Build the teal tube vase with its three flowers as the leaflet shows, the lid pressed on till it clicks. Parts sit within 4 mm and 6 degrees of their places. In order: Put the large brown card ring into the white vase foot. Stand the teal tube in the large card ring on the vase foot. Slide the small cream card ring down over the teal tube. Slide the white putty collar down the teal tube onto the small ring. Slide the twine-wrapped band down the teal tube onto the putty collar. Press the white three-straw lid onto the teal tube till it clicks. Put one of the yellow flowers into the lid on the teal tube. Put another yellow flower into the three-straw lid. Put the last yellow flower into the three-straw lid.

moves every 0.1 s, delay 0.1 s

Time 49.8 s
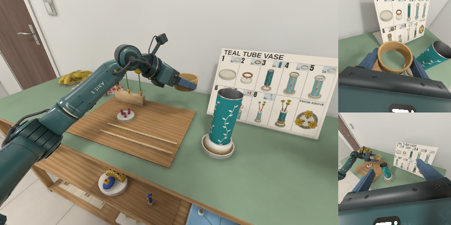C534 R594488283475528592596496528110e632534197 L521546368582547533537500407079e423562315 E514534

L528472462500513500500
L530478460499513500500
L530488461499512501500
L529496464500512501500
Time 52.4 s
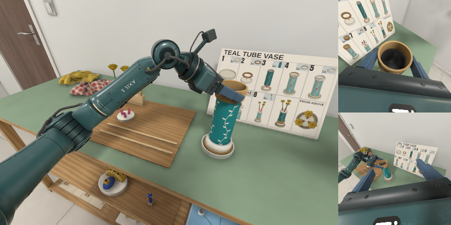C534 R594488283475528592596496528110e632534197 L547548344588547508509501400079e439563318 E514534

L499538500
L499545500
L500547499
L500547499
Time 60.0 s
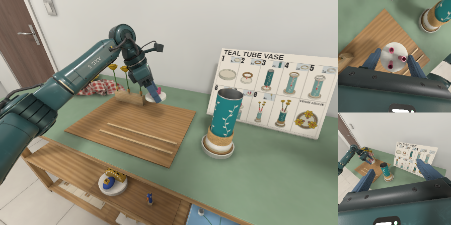C534 R594488283475528592596496528110e632534197 L495561370541590510521501402070e425546319 E514534

L534471474500494500500
L534473474500494500500
L535474473499493500500
L535476472499493500500
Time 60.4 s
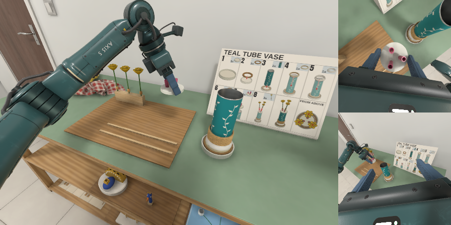C534 R594488283475528592596496528110e632534197 L509548358540590514531501405070e434540321 E514534

L536480472500493500500
L538484472500493500500
L538489473500494500500
L535494476500494500500e524484499
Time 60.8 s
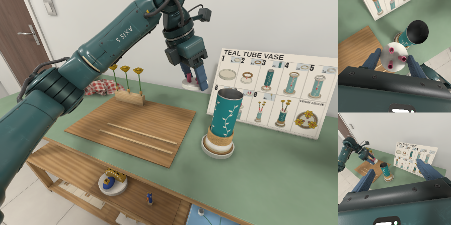C534 R594488283475528592596496528110e632534197 L525540346539591518541500409070e446533322 E514534

L526498482500495500500e516486498
L517499488500497499500
L508500495
hold
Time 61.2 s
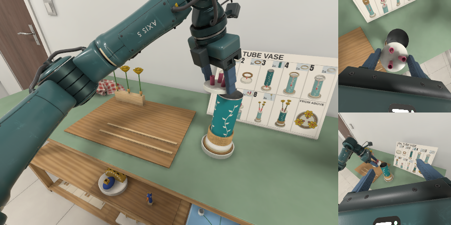C534 R594488283475528593596496528110e632534197 L535539339538590520546500411070e451529321 E514534

L500500500
hold
L501500501
L506502503
L512505506
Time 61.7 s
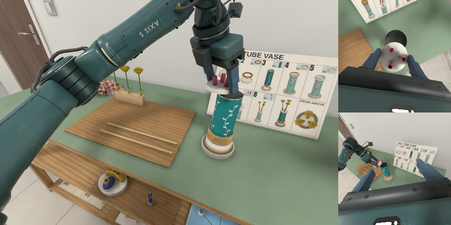C534 R594488283475528592596496528110e632534197 L537540339538590520546500411070e452529321 E514534

L518508510501499500500
L522510512
L517510510502499500500
L510509506
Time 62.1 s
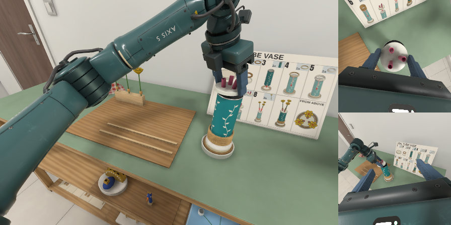C534 R594488283475528592596496528110e632534197 L545543343538590522547501412070e459530320 E514534

L504508502
L502508500
L500505500
hold
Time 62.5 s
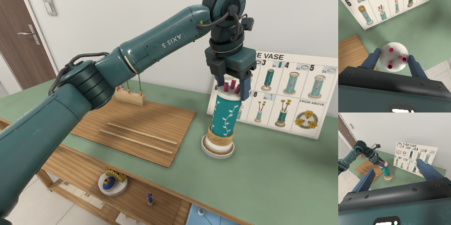C534 R594488283475528592596496528110e632534197 L546547344538590522547502412074e459531320 E514534

hold
hold
L500501500500500499490
L499502500
L499504500
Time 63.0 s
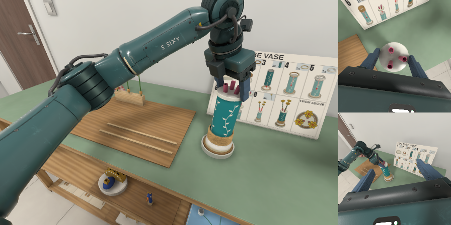C534 R594488283475528592596496528110e632534197 L546547344539589522547501412075e458532321 E514534

L500505500
L500506500
L500508501
L501510501
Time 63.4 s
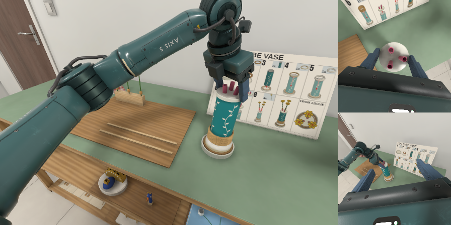C534 R594488283475528593596496528110e632534197 L546547344539589523548501412075e458533321 E514534

L501511500
L500511500
hold
L500508501
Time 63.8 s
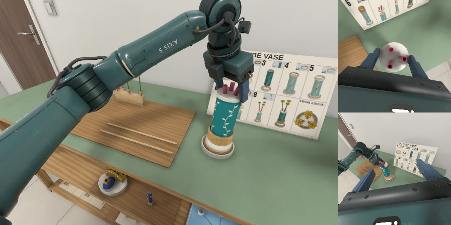C534 R594488283475528593596495528110e632534197 L546548344540589523548502412075e458533321 E514534

L500505501
L500502501
L500500500
hold
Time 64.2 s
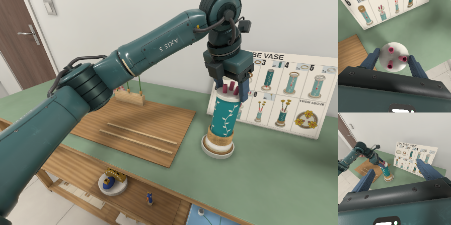C534 R594488283475528593596496528110e632534197 L546547344539589522548501412075e458532321 E514534

hold
L500500500500500500515
hold
hold
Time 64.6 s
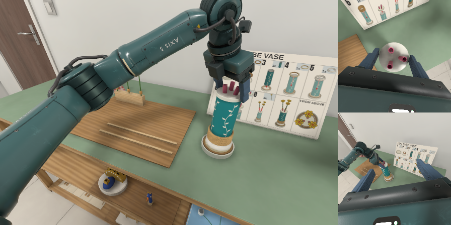C534 R594488283475528592596496528110e632534197 L546547344539589522547501412087e458532321 E514534

hold
L500498499
L498491498
L494482498500500500460
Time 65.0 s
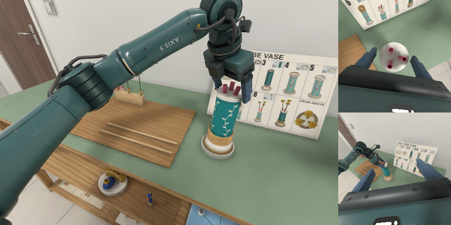C534 R594488283475528592596496528110e632534197 L545546344539589522547501412090e458531321 E514534

L488473500500500500460
L482468504501499499460
L473471515503496496460
L465476525505494494461
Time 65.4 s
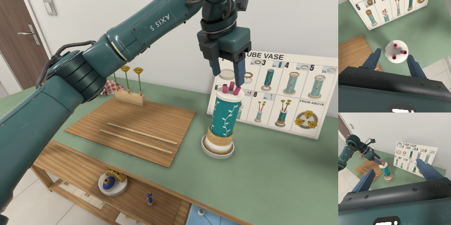C534 R594488283475528593596496528110e632534197 L537533346541588525550502413061e453526321 E514534

L460487532506494494500
L459497534506494494500
L458507535505493493500
L459514535505493493500
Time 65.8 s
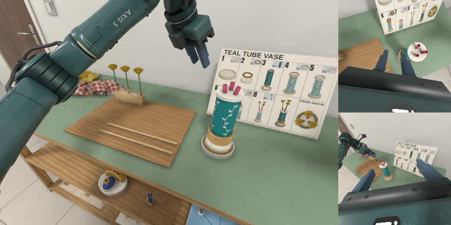C534 R594488283474528592596496528110e632534197 L520531361546581537558504419031e436530321 E514534

L461521533506494494500
L463525531506494495500
L464528531505494494500
L465530531505494494500
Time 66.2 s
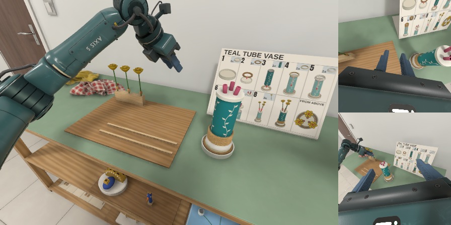C534 R594488283474528592596496528110e632534197 L503541375550573547566504425031e420541318 E514534

L465532530505494495500
L465532529505494495500
L465532529505494494500
L465531529506494494500
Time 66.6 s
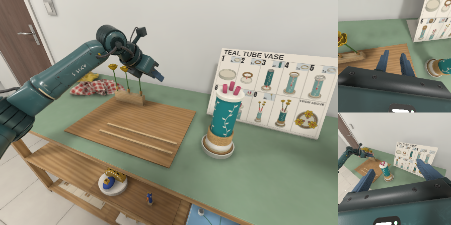C534 R594488283474528592596496528110e632534197 L488555388551565557572503431031e409551312 E514534

L464530529506494494500
L464528529506494494500
L464524528506493493500
L465518526506493493500
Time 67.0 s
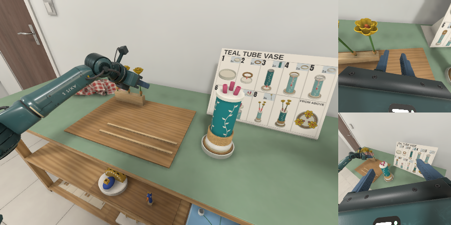C534 R594488283475528592596496528110e632534197 L473567401551554567579502438031e402558306 E514534

L471511521505494495500
L481505514503496497500
L491502507
L497501502
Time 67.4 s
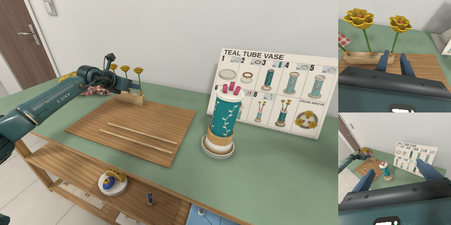C534 R594488283475528592596496528110e632534197 L464570408550548572582500443031e400560304 E514534

hold
hold
hold
L504506506501500499500
L508511512502500499500
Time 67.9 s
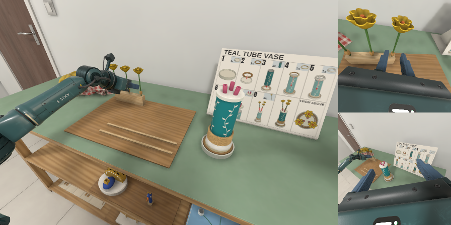C534 R594488283475528593596496528110e632534197 L464571409550547573582500443031e401560305 E514534

L510514515
L511513516502499500500
L510509515
L508506512
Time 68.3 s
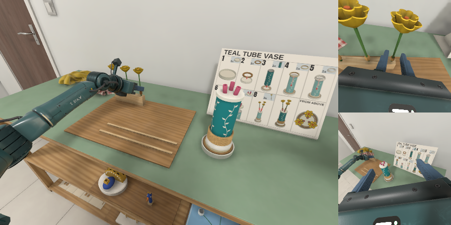C534 R594488283475528592596496528110e632534197 L469576416550545574583501444031e408563308 E514534

L504502507500500500500
hold
L500499500
hold
L500500500500500500469
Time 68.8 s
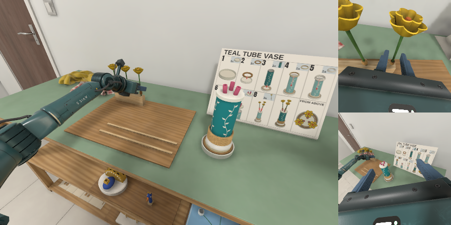C534 R594488283475528592596496528110e632534197 L470577417550545574583501444031e411563310 E514534

hold
hold
hold
hold
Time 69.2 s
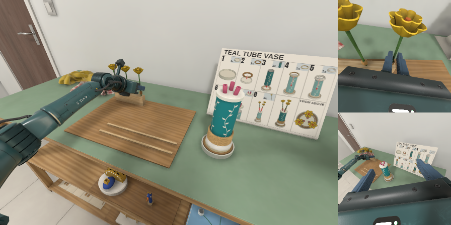C534 R594488283475528592596496528110e632534197 L470577417550545574583501444005e411563310 E514534

hold
hold
hold
L501491500
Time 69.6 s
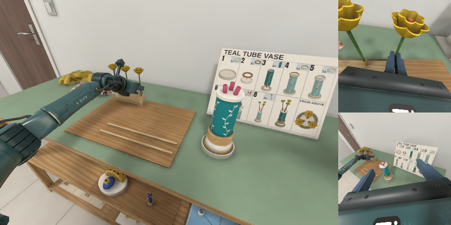C534 R594488283475528592596496528110e632534197 L470577417550545574583501444004e411563310 E514534

L501481500
L501466500
L501460500
L504462497500502500500
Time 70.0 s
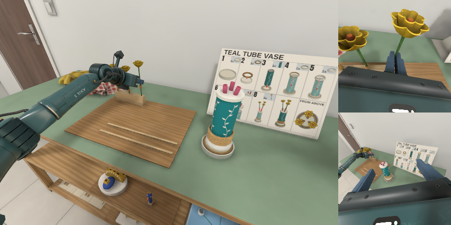C534 R594488283475528592596496528110e632534197 L470564417550545574583501444004e411558311 E514534

L511469492500504500500
L522473484501507501500
L533475478501511502500
L538476474501513503500
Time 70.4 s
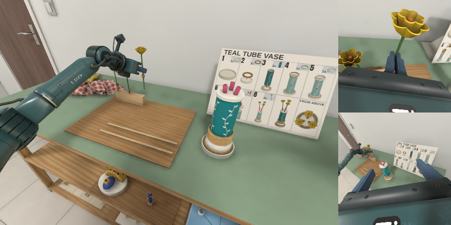C534 R594488283475528592596496528110e632534197 L479552411556546569576503436004e412554313 E514534

L540475472501513503500
L539476471501513503500
L538475471501513502500
L539474470501513502500
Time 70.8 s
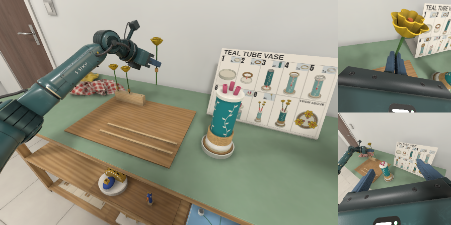C534 R594488283475528592596496528110e632534197 L496541398567547558562508422004e416549315 E514534

L538474470501513503500
L537475471501512503500
L537475470501512502500
L537474470501512502500
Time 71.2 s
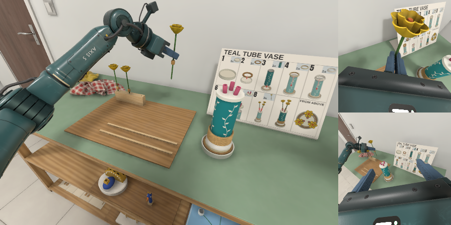C534 R594488283475528592596496528110e632534197 L512530385574549545546511412004e424544319 E514534

L536473469501511502500
L535474469501511502500
L534474469501511502500
L533475470501510502500
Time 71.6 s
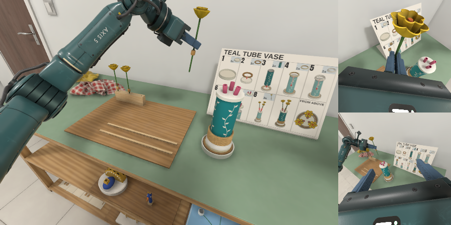C534 R594488283475528592596496528110e632534197 L528518371579551533530514406004e434536321 E514534

L529477473501509502500
L521483480501507501500
L514488486500504500500
L507494493500502500500
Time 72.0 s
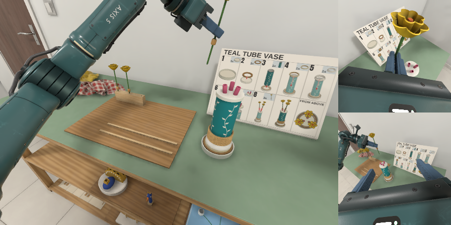C534 R594488283475528593596496528110e632534197 L537511361581553526520516403004e441530321 E514534

hold
hold
hold
L504502494
L508504486
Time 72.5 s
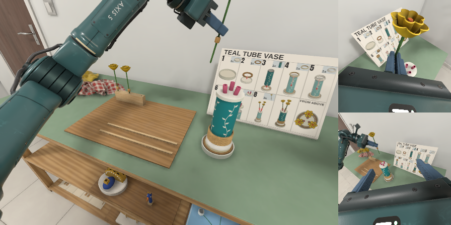C534 R594488283475528592596496528110e632534197 L538510361581553525520516403004e442530321 E514534

L514506476
L519508468501500499500
L522509464
L521509464
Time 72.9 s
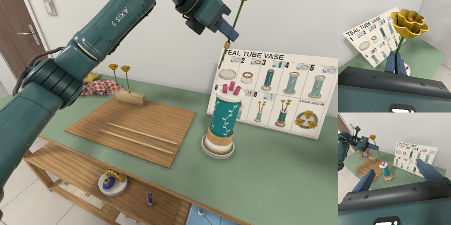C534 R594488283475528592596496528110e632534197 L545513349582552526520517403004e443532322 E514534

L517508470
L513507478500500499500
L507508488
L502510496
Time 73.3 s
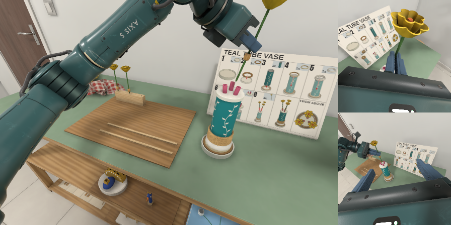C534 R594488283475528592596496528110e632534197 L551517337582551526520517403004e445533322 E514534

L499509501
L499508501
L499505501
hold
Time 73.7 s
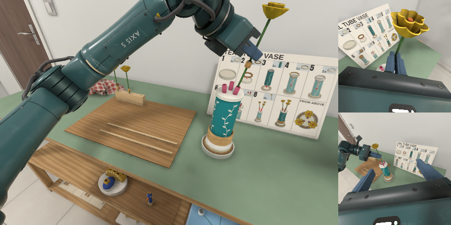C534 R594488283475528592596496528110e632534197 L551520337582551526520516403004e444535322 E514534

L500500500
hold
L500501500
L499508501
L499517502
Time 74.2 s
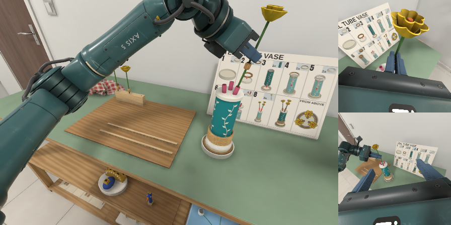C534 R594488283475528593596496528110e632534197 L551522337582551526520516403004e443536322 E514534

L498524503500501500500
L498526503
L498521502
L499513501
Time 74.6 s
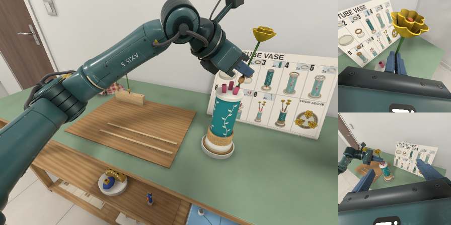C534 R594488283475528592596496528110e632534197 L550532338583551525519516403004e440542322 E514534

L499507501
hold
hold
hold
L500501501500500501514
